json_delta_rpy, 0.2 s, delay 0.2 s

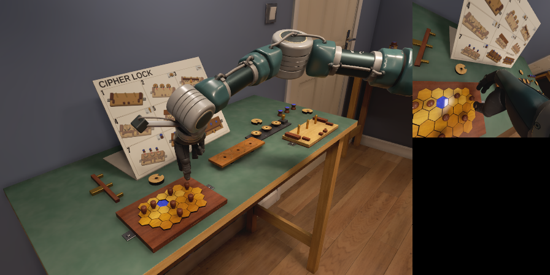R 653 -126 75, -3 2 -100, 19 -98 -3, 28, tips 15 25 125, 24 68 125, 6 68 126, -10 40 66, -21 39 59. Base. Camera 583 483 461, 2 -90 -44, -100 -1 -3

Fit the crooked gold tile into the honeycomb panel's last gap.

{"arm": {"position": {"x": 0.2, "y": -0.1, "z": 5.3}, "grip": 0.34, "thumb": {"thumb_x": -0.1, "thumb_y": -4.0, "thumb_z": 0.0}, "index": {"index_x": 0.0, "index_y": 3.9, "index_z": 0.0}, "middle": {"middle_x": 0.0, "middle_y": 5.1, "middle_z": 0.1}}}
